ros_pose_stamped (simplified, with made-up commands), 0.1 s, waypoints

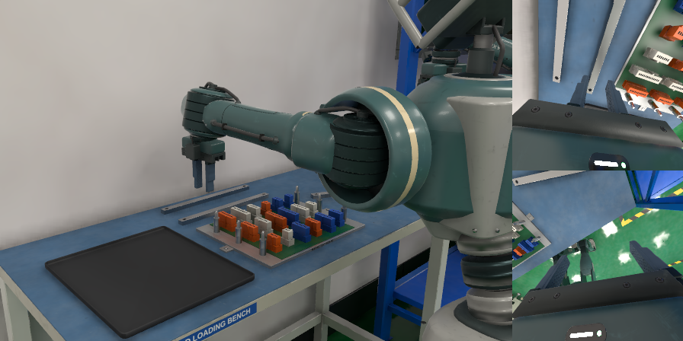R 360 -356 273, 0 0 -100, -12 -99 0, 110. L 619 197 89, 0 0 -100, -96 -29 0, 32. Base. Camera -449 718 483, 81 -51 -29, -53 -85 1
right_pose: {position: {x: 0.3604, y: -0.3562, z: 0.2730}, orientation: {x: 0.998, y: -0.063, z: -0.001, w: 0.002}}
right_gripper: {position: 0.1100}
left_pose: {position: {x: 0.6190, y: 0.1973, z: 0.0891}, orientation: {x: 0.802, y: -0.598, z: 0.003, w: 0.000}}
left_gripper: {position: 0.0319}
base: {forward: 0.0000, left: 0.0000, turn_left: 0.000}

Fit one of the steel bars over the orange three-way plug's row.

right_pose: {position: {x: 0.3622, y: -0.3562, z: 0.2720}, orientation: {x: 0.998, y: -0.063, z: -0.003, w: 0.001}}
left_pose: {position: {x: 0.6204, y: 0.1960, z: 0.0878}, orientation: {x: 0.805, y: -0.594, z: 0.004, w: 0.001}}
base: {forward: 0.0536, left: -0.0097, turn_left: -0.047}
